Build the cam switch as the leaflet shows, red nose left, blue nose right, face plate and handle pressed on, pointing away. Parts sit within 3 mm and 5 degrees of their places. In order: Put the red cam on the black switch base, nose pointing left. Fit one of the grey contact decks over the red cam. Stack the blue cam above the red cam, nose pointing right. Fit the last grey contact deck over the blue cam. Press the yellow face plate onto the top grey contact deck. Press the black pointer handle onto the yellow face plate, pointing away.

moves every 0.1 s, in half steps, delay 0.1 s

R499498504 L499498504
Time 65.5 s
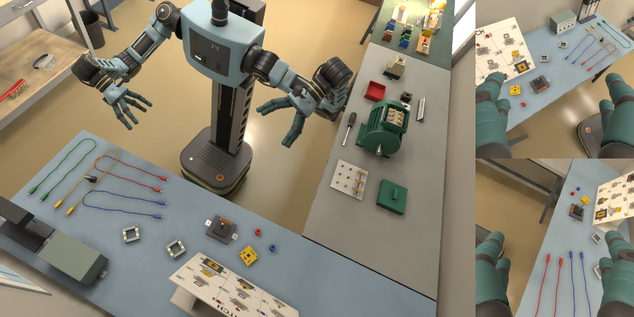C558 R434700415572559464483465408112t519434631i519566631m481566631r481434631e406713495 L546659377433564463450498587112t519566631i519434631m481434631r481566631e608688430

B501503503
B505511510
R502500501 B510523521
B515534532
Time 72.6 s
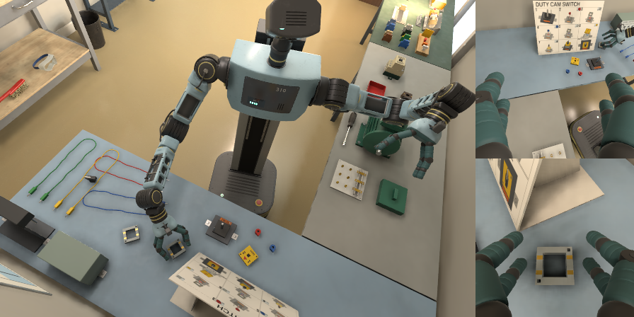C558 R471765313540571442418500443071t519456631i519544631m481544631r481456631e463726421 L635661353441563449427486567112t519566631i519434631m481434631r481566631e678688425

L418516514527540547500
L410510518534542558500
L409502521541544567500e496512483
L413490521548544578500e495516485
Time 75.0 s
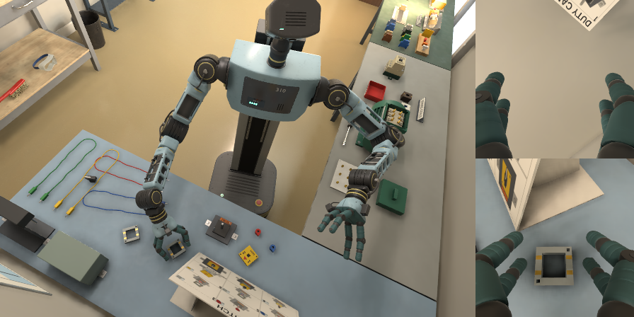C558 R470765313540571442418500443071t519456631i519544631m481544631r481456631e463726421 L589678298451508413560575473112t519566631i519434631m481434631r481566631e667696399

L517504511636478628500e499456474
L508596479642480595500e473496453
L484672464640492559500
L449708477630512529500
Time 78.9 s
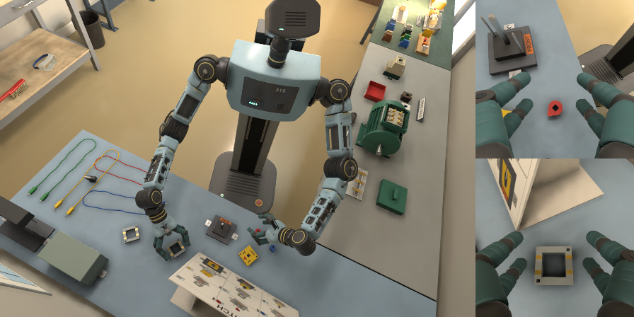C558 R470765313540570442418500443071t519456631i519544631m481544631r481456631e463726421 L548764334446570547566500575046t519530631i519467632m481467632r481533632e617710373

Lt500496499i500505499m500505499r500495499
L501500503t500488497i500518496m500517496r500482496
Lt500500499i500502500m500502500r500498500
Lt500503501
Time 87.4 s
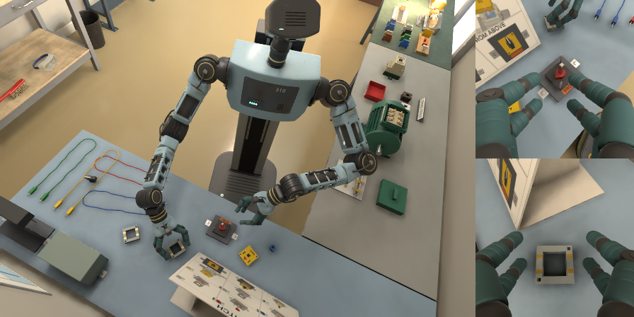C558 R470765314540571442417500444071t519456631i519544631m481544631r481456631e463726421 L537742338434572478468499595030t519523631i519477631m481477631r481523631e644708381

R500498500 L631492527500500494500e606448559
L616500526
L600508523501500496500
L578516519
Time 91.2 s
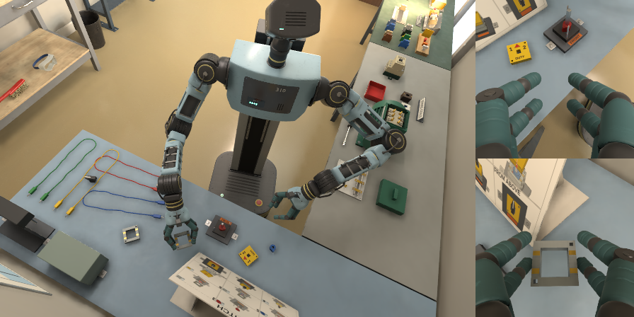C558 R480751318516571432403500477051t519466631i519534631m481535632r481464631e467733429 L564744343436574479468500595030t519523631i519477631m481477631r481523631e664697395

R576456537498550499500m500497499
R580464538500550500500r500503500
R582472539500548500500
R583482540501548498500
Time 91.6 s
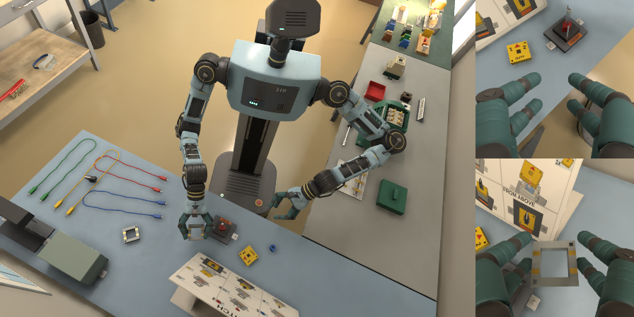C558 R492745323497571429400499503051t519466631i519534631m481534631r481465631e478737430 L564744343436574479468500595030t519523631i519477631m481477631r481523631e664697395

R583490540501548498500e580512498
R583500542500550500500r500504500e580508498
R579512540500548500500e577506501
R571526537498544499500e571504503
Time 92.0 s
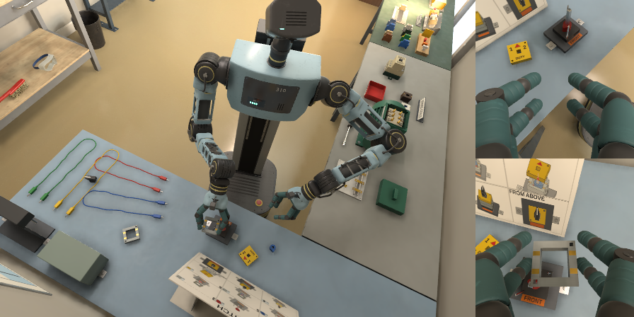C558 R505745329479571433404500529051t519466631i519534631m481534631r481465631e490739430 L564744343436574479468500595030t519523631i519477631m481477631r481523631e664697395

R554538527498534499500r500504499
R535546520500524500500
R517544511r500504499
R508536507
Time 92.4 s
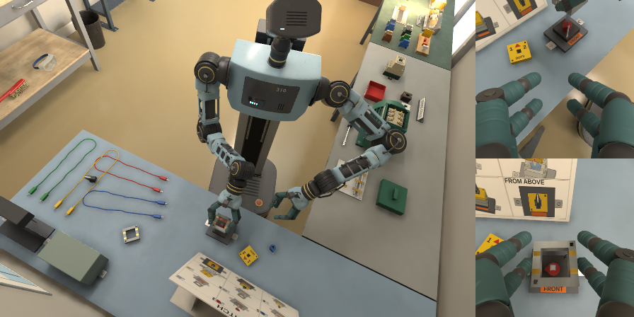C558 R512751332469571437410500544051t519466631i519534631m481535631r481466631e497740432 L564744343436574479468500595030t519523631i519477631m481477631r481523631e664697395

R500522504m500496500r500504500
hold
hold
Rr500505500
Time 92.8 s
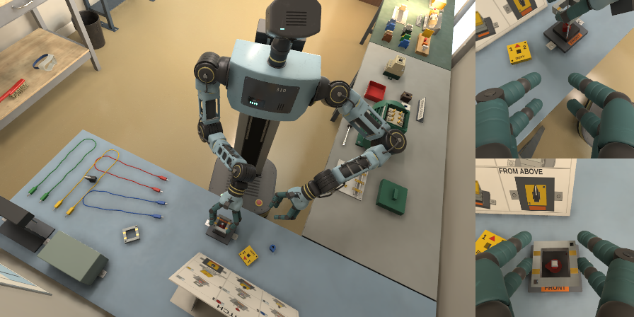C558 R512754333468571437411500545051t519466631i519534631m481535631r481466631e498740433 L564744343436574479468500595030t519523631i519477631m481477631r481523631e664697395

hold
Rm500495500
R499500502497500503500
R500502504492502505500
R502506505489502507500
R502508505
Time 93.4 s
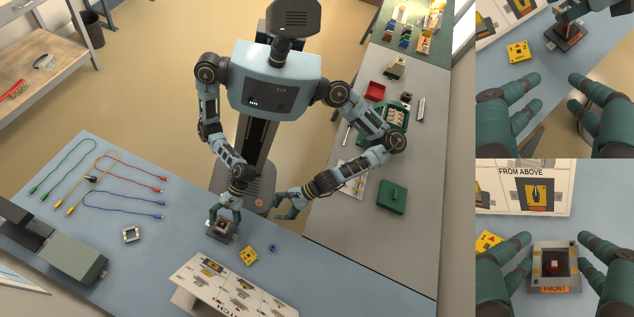C558 R512755333466568435411499545051t519466631i519534631m481535631r481466631e497741434 L564744343436574479468500595030t519523631i519477631m481477631r481523631e664697395

R501510503
R499510502
R499514502m500494499
R499520504
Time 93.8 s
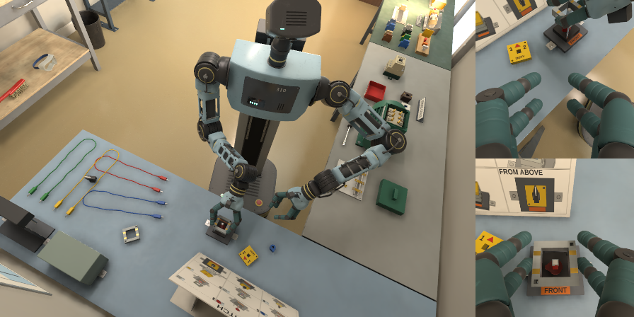C558 R513756333466567434411499546051t519466631i519534631m481535631r481466631e497741435 L564744343436574479468500595030t519523631i519477631m481477631r481523631e664697395

R499528504r500505499
R499536502
R497538501
R497536501
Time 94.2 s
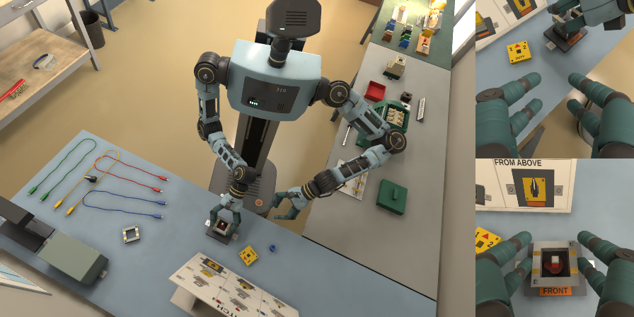C558 R513761333466567434411499546051t519466631i519534631m481534631r481466631e497741436 L564744343436574479468500595030t519523631i519477631m481477631r481523631e664697395

R497530501e491500501
R499522502
hold
R499506502m500494499
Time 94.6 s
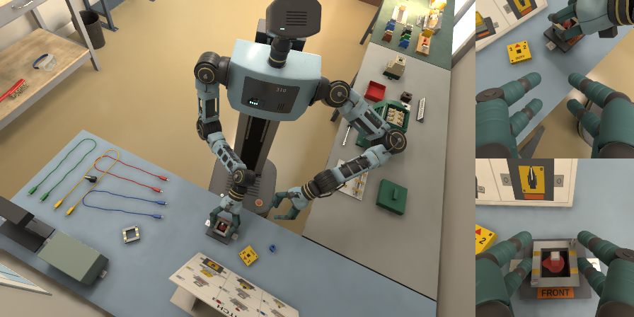C558 R512766333466567434411499546051t519466631i519534631m481534631r481466631e496741436 L564744343436574479468500595030t519523631i519477631m481477631r481523631e664697395

Rr500506500
hold
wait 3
Le495522507
Rm500493499r500506499 Le489548517
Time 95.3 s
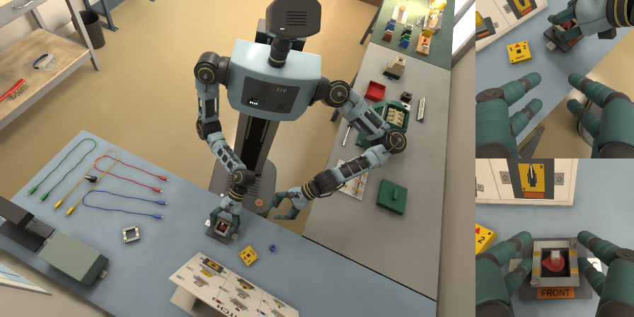C558 R513766333466567434411499546051t519466631i519534631m481534631r481466631e496741436 L564744343436574479468500595030t519523631i519477631m481477631r481523631e664698395

Le481572527
L499498502498500499500e473584533
Le463594537
L499500502e450600541
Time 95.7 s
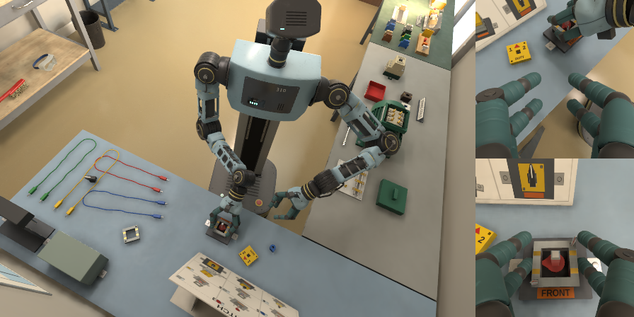C558 R512766333466567434411499546051t519466631i519534631m481534631r481466631e496742436 L564744343436574479469500595030t519523631i519477631m481477631r481523631e661709399

L499500502e436606546
Le420606549
Le405604550
Le395594548
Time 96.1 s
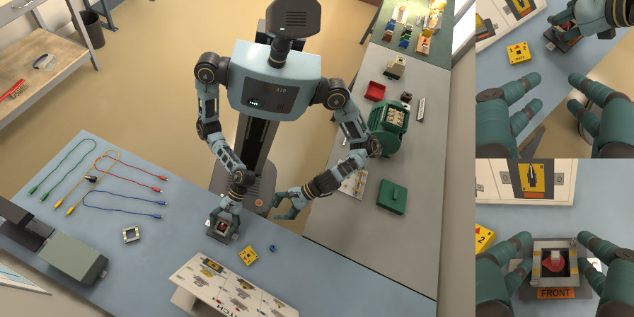C558 R512766333466567434411499546051t519466631i519534631m481534631r481466631e496741436 L564744343436574479469500595030t519523631i519477631m481477631r481523631e650726407

Le415568534
L499500502
Rm500492499 L499500502501500498500
hold
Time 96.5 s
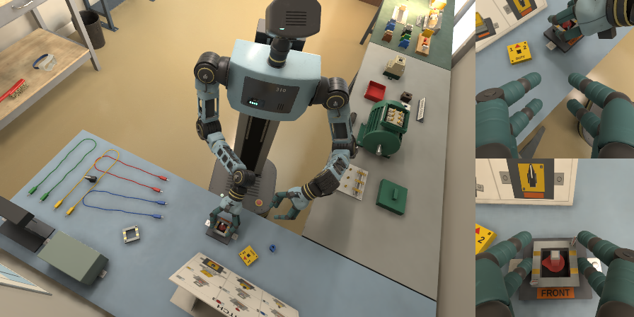C558 R512766333466567434411499546051t519466631i519534631m481534631r481466631e496742436 L564744343436574479468500595030t519523631i519477631m481477631r481523631e640734412

hold
hold
Rt500495500i500505500m500497500r500501500
Rt500494500i500506500m500499500r500499500
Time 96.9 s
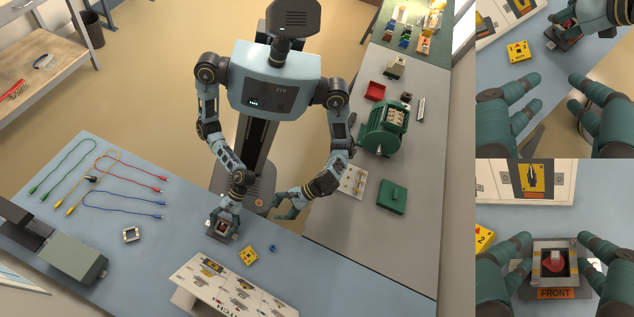C558 R512766333466567434411499546053t519465631i519535631m481534631r481466631e496742436 L564744343437574479468500595030t519523631i519477631m481477631r481523631e640734412

Rm500501500r500498500
Rm500502500r500497500
Rm500502500r500497500
Ri500501500m500503500r500497500
R499496502m500504500r500497500 L497498501500498500500t500505500i500496500m500496500r500504500
R499478504 L496502492500488500500
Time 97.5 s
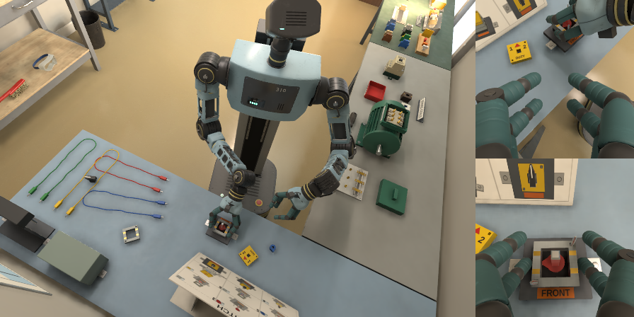C558 R513766333466567434411499546063t519460631i519539631m481537631r481462631e496742436 L564744343437574479468500595030t519523631i519477631m481477631r481524631e640734412

R497456503t500496500i500504500m500506500r500495500 L496508482501476498500
R493428502r500495500 L497512473501462498500
R483410500500498500500i500504500 L498510471501454496500
R450414496500490500500e469496486 L498508471501450496500
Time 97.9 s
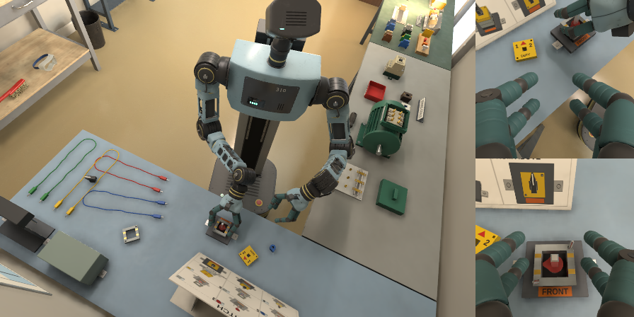C558 R512759333466567434411499545069t519457631i519542631m481543631r481457631e497741435 L564746340440575471456499590039t519528631i519473631m481473631r481527631e638735412

R414432496503480499500t500499500e437496498 L499506474501450496500
R383454493503472499500e409496509 L499506474501448496500
R367468491503466499500e398492517 L496506475501448496500
R363480489500464500500e394488522 L499506474501448496500
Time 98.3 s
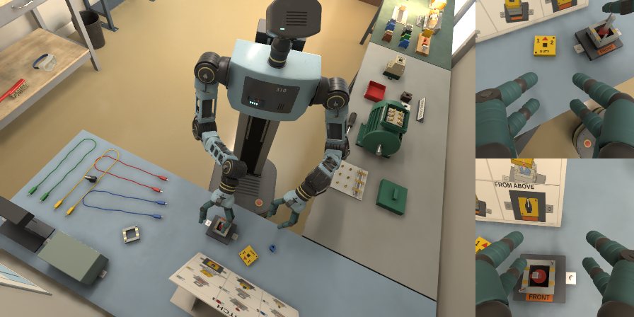C558 R500749332473568432407500536071t519456631i519544631m481543631r481456631e485741436 L564747335452577458434499575039t519528631i519473631m481473631r481527631e632738413

R363486489500464500500e393480524 L499506474501450496500
R363492489500464500500 L500506472501450496500
R362496491502464501500 L499506474503450497500
R362500491503464499500 L501506475503448497500
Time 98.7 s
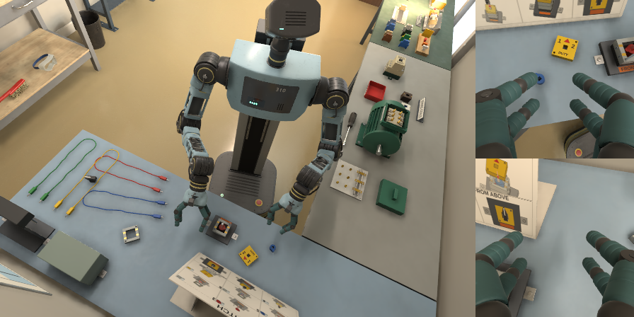C558 R478747330487569428401499517072t519456631i519544631m481544631r481456631e469737440 L564748330466578447416500554039t519528631i519473631m481473631r481527631e625740412

R362504491503466499500 L501506475503448499500
R363508489501466498500 L501506475503448499500
R363512489500466500500 L501508475503448499500
R365518490500464500500 L501508475503450499500
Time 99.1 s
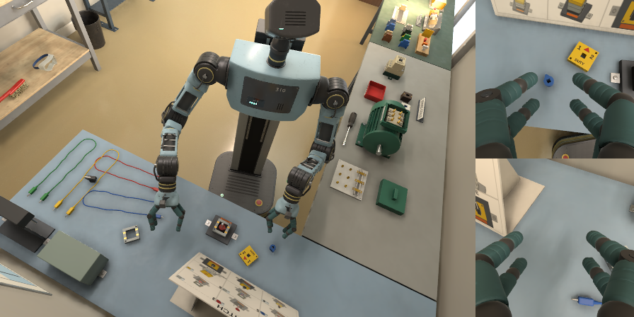C558 R457749329502570429400500497072t519456631i519544631m481544631r481456631e456730442 L565750326483579442404500528039t519528631i519473631m481473631r481527631e616740411

R369524492500464500500 L503510475504450500500
R379532493500466500500 L503510475504450500500
R391538494500470500500 L505512476504448500500e450490475
R414546496500476500500 L504512478503448499500
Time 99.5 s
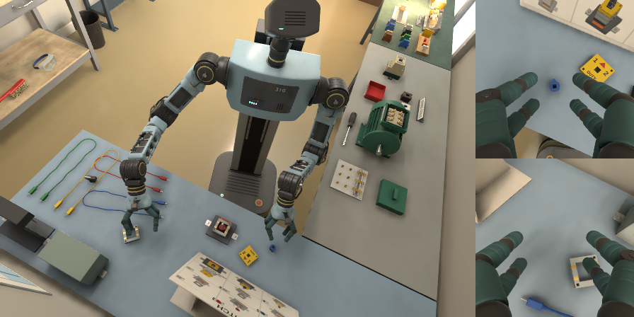C558 R437753327516570431402500478072t519456631i519544631m481544631r481456631e449724438 L565751321499581441400500501039t519528631i519473631m481473631r481527631e607740408

R436552495502482501500 L504514478502448501500
R460554498 L505514481504450501500
R480550501 L505516481504450501500
R495536502 L504518484504450501500
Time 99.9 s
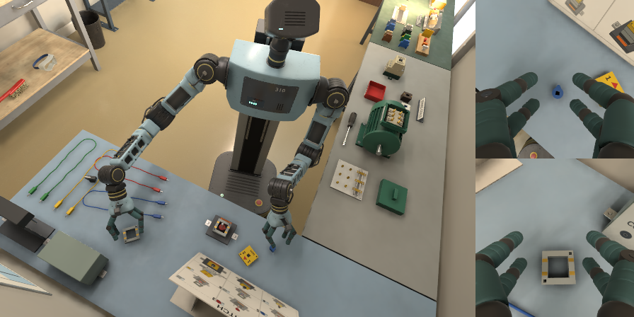C558 R426761327523571433405501469072t519456631i519544631m481544631r481456631e449721432 L566754318515582445404500473039t519528631i519473631m481473631r481527631e599737404

R501520503499500502500 L504520484504450501500
L502522488504450501500
L503524491504450501500
L505524493501448503500
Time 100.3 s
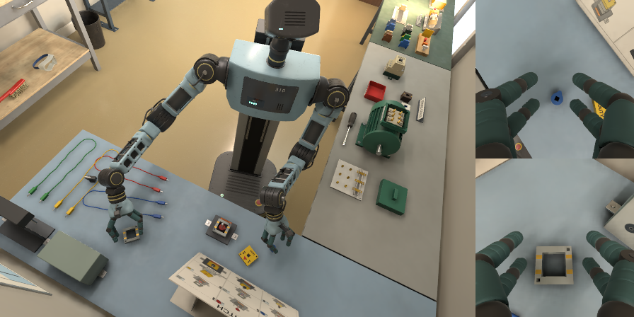C558 R426765327523571433405500468072t519456631i519544631m481544631r481456631e449721432 L566757315529584453415500448039t519528631i519473631m481473631r481527631e592734401

L504528495501450503500
L505534498501460503500
L503540499501474503500
L504532501
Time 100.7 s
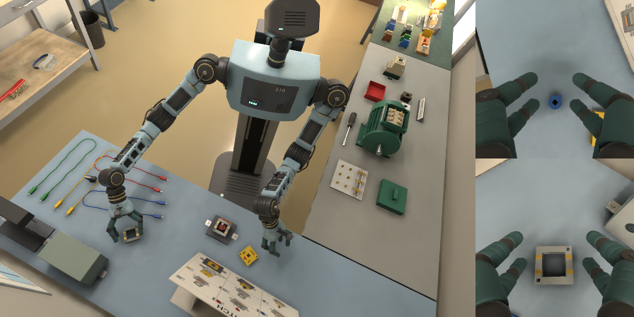C558 R426765327522571433405500468072t519456631i519544631m481544631r481456631e449722432 L567762314539584463431500428039t519528631i519473631m481473631r481527631e587730398

hold
hold
hold
hold
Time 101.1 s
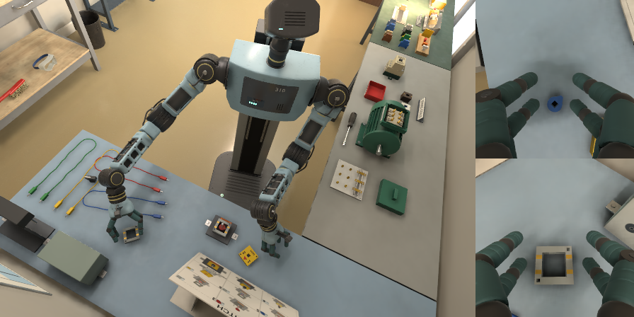C558 R426765327522571433405500468072t519456631i519544631m481544631r481456631e449722432 L567766314540585465433500426039t519528631i519473631m481473631r481527631e586730398

L502500501
hold
R504496501
hold
R504496501
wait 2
L501510503e507498494
L501522503
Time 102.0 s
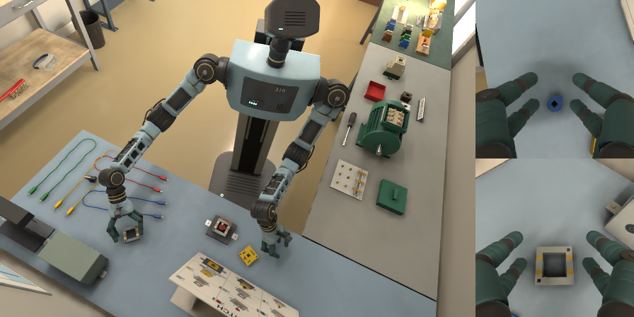C558 R426765327522571433405500468072t519456631i519544631m481544631r481456631e449722432 L567766314540585465433500426039t519528631i519473631m481473631r481527631e587730398

L501532503
L503534503500498500500
L503530503
L501524503
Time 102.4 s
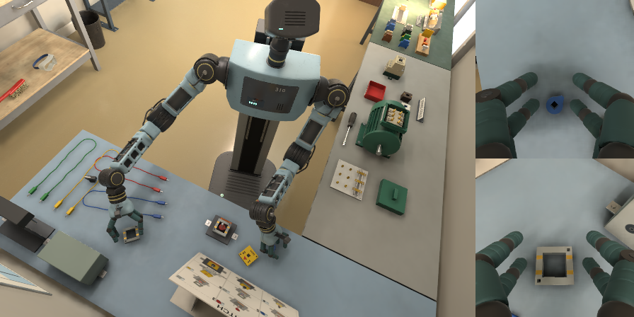C558 R426765327522571433405500468072t519456631i519544631m481544631r481456631e449721432 L567771315540585465434500425039t519528631i519473631m481473631r481527631e587730398

L502516501
hold
hold
Lt500494500i500506500m500505500r500495500
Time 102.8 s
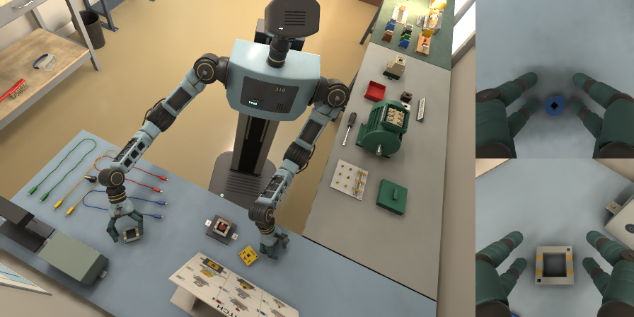C558 R426765327522571433405500468072t519456631i519544631m481544631r481456631e449721432 L567773315540585465434500425039t519528631i519473631m481473631r481527631e587730398

Lt500490500
Lt500495500i500506500
Lt500495500i500506500m500506500r500495500
Lr500495500
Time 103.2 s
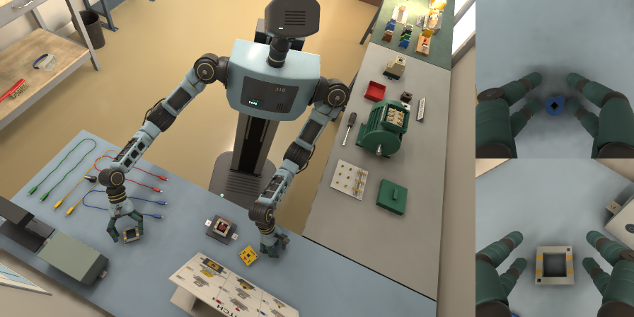C558 R426765327522571433405500468072t519456631i519544631m481544631r481456631e449721432 L567773315540585465434500425024t519520631i519479631m481475631r481523631e587730398

Lm500506500r500495500
Lm500506500
Lt500499500i500502499m500503499r500499500
L502500501t500500501i500500499m500506499r500499500
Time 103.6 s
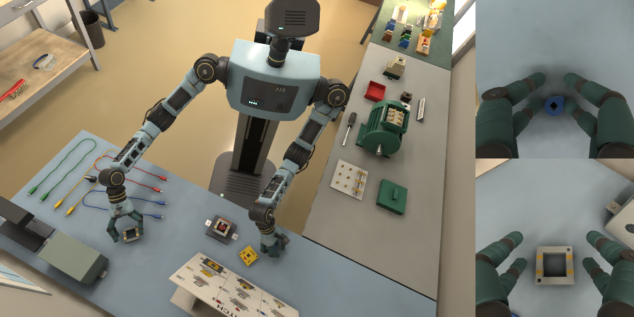C558 R426765327522571433405500468072t519456631i519544631m481544631r481456631e449721431 L567773315540585465434501425019t519518631i519482631m481477632r481518631e587730398

L501484503499502502500t500501500i500499500m500506499
L499464502499508502500t500501500i500499501m500506500
L494446504500522500500m500505500
R503496503 L488440504500534500500
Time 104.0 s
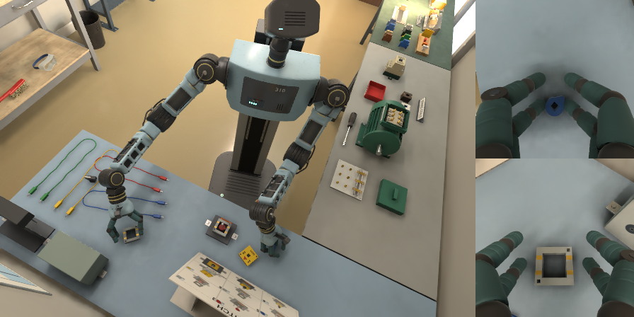C558 R426765327522571433405500468072t519456631i519544631m481544631r481456631e449721432 L566769314538585464431500428020t519518631i519482631m481482631r481519631e588731398

L480444508500544500500t500499500
L474450507500550500500m500503499r500498500
L469456510500552500500
L466460511500552500500
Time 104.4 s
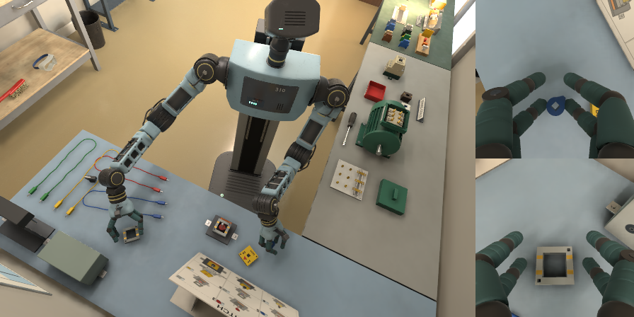C558 R426765327522571433405500468072t519456631i519544631m481544631r481456631e449721432 L562761315528585455415500447019t519517631i519482632m481483631r481520632e590733401

L464464512500552500500i500500499m500502499r500497499e520510503
L461466513500552500500r500496499
L458468514500552500500
L456472514500552500500r500496499
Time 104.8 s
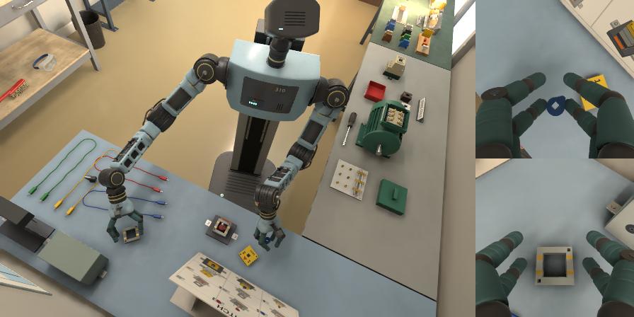C558 R426765327522571433405500468072t519456631i519544631m481544631r481456631e449722432 L556755317515585449404501473019t519517631i519482631m481483631r481519632e593734401

L454474515500552500500m500502499
L453476517499552502500r500496499
L453478517499552502500m500502499
L453478517499552502500
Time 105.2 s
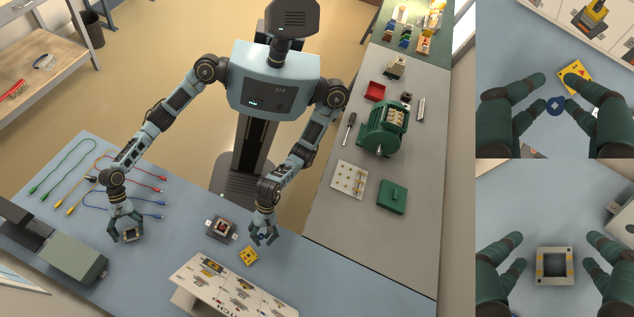C558 R426765327522571433405500468072t519456631i519544631m481544631r481456631e449722432 L548751319500585447400500501019t519517631i519482631m481482631r481518632e594735402

L451480516500552500500r500496498
L451482518500554500500e509494486
L451484518500554500500e510492485
L450486520500554500500e508492484
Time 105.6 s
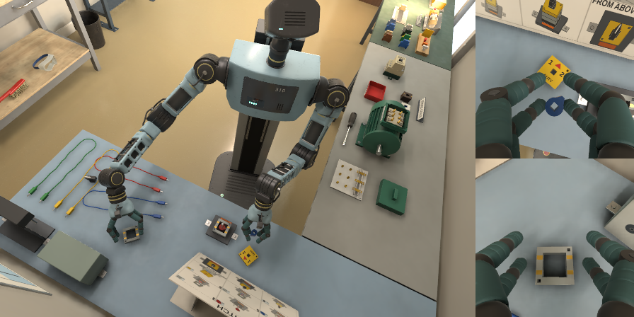C558 R426765327522571433405500468072t519456631i519544631m481544631r481456631e449721432 L539749322485585449405501530019t519517631i519482631m481482631r481518631e596734400

L450486520501552503500
L450488520501552503500
L450488520501552503500
L450490520500552500500r500497500
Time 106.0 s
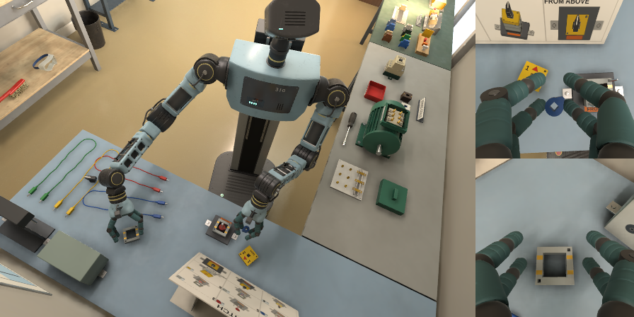C558 R426765327522571433405500468072t519456631i519544631m481544631r481456631e449721432 L531747325471585456417500555019t519517631i519482631m481482631r481518631e596733398

L450490520500552500500
L450494520500552500500
L449496522499552502500m500504499
L449498522499552502500
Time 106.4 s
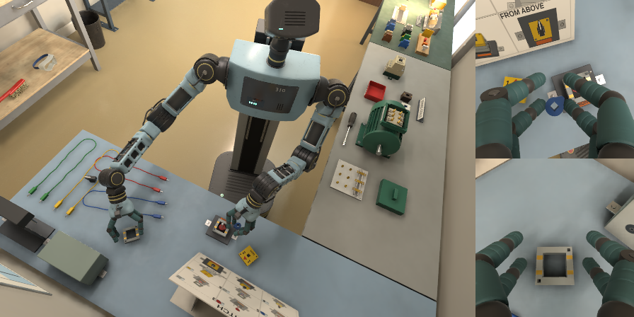C558 R426765327522571433405500468072t519456631i519544631m481544631r481456631e449721432 L522746328460585466436501577019t519517631i519482631m481482631r481518631e595731395

L451498522501552503500
L452502520502552501500
L452512520502546501500
L454520519500536500500
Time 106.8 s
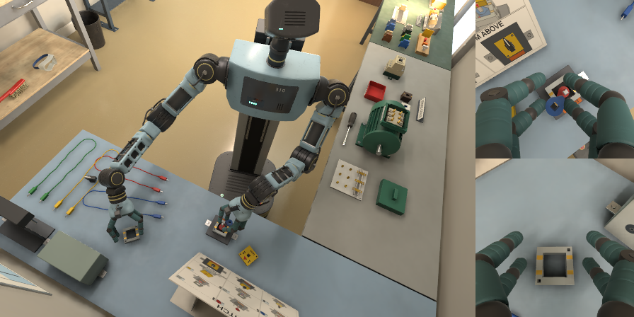C558 R426765327522571433405500468072t519456631i519544631m481544631r481456631e449721432 L514746332452585479459500591019t519517631i519482631m481482631r481518631e592728392

L468526516499522502500
L484526509r500496499
L496520505
L501510503500502500500
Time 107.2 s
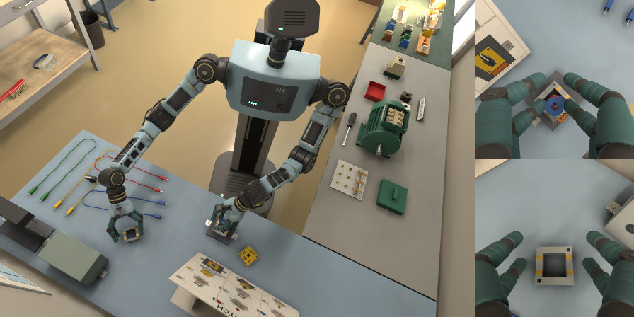C558 R426765327522571433405500468072t519456631i519544631m481544631r481456631e449721432 L510750334450585483468500595019t519517631i519482631m481482631r481518631e591728392

L504504501
hold
Lm500504500
hold
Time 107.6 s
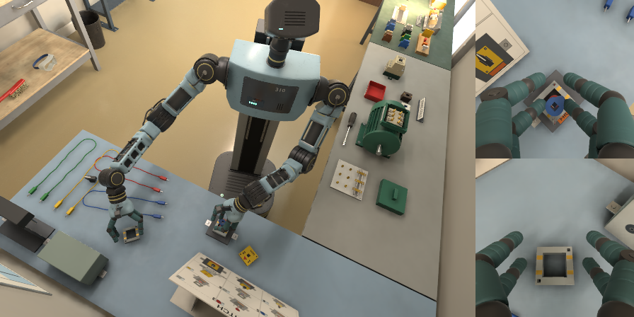C558 R426765327522571433405500468072t519456631i519544631m481544631r481456631e449721432 L510751334450585484469500595019t519517631i519482631m481482631r481518631e591728392

Lr500496498
Lm500505499
hold
Lm500505498
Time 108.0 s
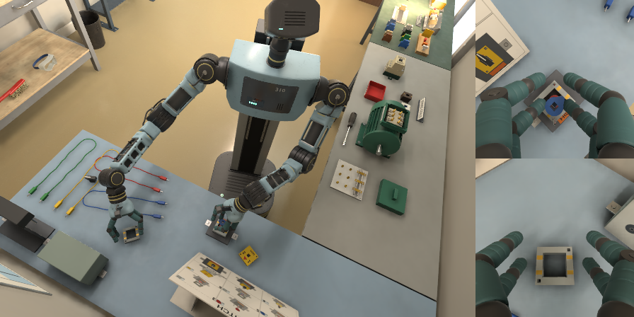C558 R426765327522571433405500468072t519456631i519544631m481544631r481456631e449721432 L510751334450585484469500595019t519517631i519482631m481482632r481518631e591728392

hold
hold
Lr500496499
Lm500504498
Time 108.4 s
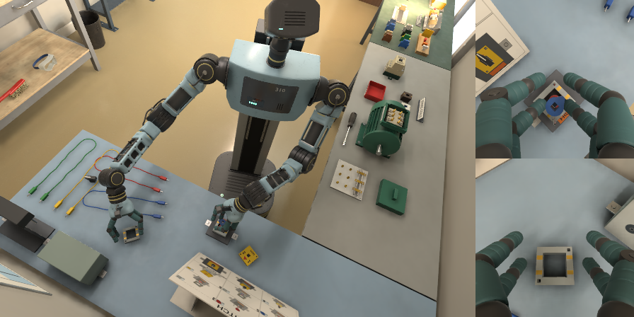C558 R426765327522571433405500468072t519456631i519544631m481544631r481456631e449721432 L510751334450585484469500595019t519517631i519482631m481483631r481518631e591728392

L504500501
L504502501499500502500
L504506501
L502508501
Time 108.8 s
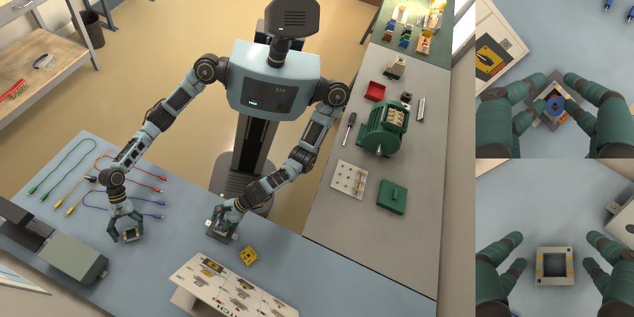C558 R426765327522571433405500468072t519456631i519544631m481544631r481456631e449721432 L510752334450585483469500595019t519517631i519482631m481483631r481518631e591728393

L502510501
L502512501
L503514503
L503520503
